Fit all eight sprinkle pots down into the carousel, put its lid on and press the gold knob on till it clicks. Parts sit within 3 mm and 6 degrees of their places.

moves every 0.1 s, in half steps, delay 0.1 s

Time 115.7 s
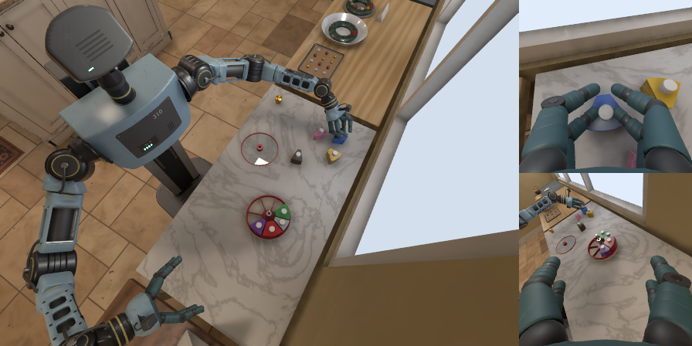C567 R456663245567553552543530415112t519434631i519566631m481566631r481434631e365670256 L599720396554563445429500430006t519512629i519489629m481485631r481517631e495682449

Lt500497499i500506498
L497498501i500503499r500485494
L496480500t500505502i500494503m500507498r500494498
L493458496t500506502i500491503m500504498r500497499
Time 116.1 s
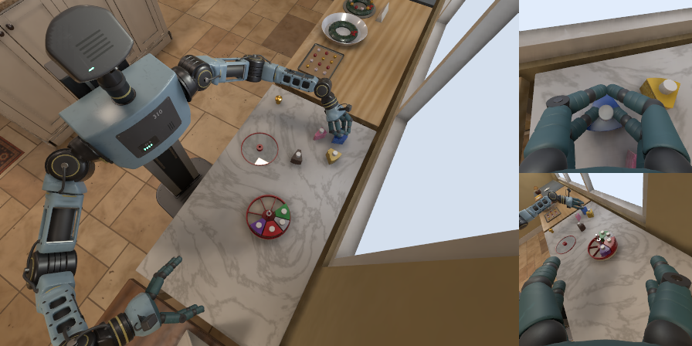C567 R457663245567553552543530415112t519434631i519566631m481566631r481434631e365670256 L598720396554563445429500430000t519509628i519494627m481485631r481517630e496682450

L480430486t500504501i500495502m500506497r500494498
L462418470t500497499i500504499m500513495r500487496
L437422451t500494498i500509496m500516494r500484494
L421434434500502500500
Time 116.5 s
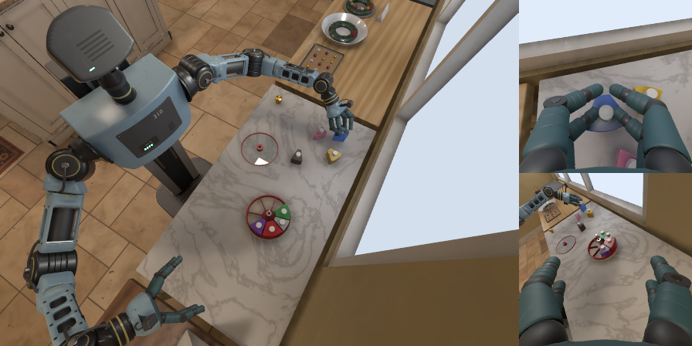C567 R457663245567553552543530415112t519434631i519566631m481566631r481434631e365670256 L594708391554563445429500430001t519510628i519493627m481485630r481517631e494676455

L409452423
L402466418i500502499e484494519
L399480416t500504502i500494503m500506498r500494498e487500513
L396486417498502499500t500506502i500491504m500504499r500496499e492502507
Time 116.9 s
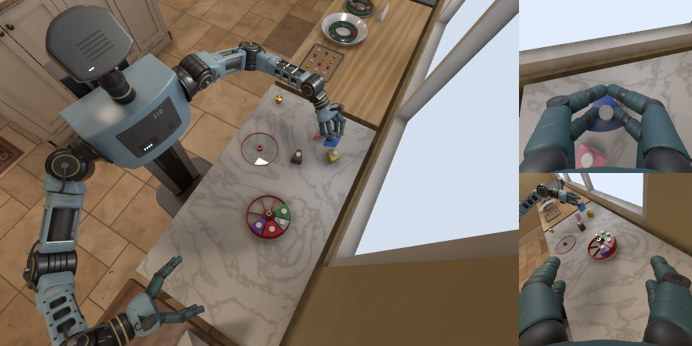C567 R457663245567553552543530415112t519434631i519566631m481566631r481434631e365670256 L580702379554564445429500430000t519509628i519495626m481485631r481517631e492675458

L396492417t500504501i500495502m500506498r500494498
L397494415t500497498i500504498m500513495r500487495
L397494415500504500500t500493497i500509496m500516493r500484494
L397494415
